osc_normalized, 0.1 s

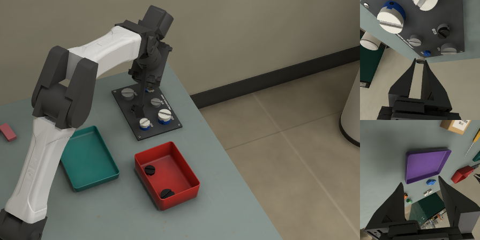R 231 -64 91, 26 53 -81, -35 83 44, 75. L 483 618 60, 37 40 -84, -75 66 -1, 18. Camera 38 -350 1120, 33 59 -74, 90 -42 6

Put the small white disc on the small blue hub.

[0.000, 0.000, 0.000, 0.000, 0.000, 0.000, -1.00, 0.017, 0.072, -0.017, -0.011, 0.017, -0.018, 0.60]
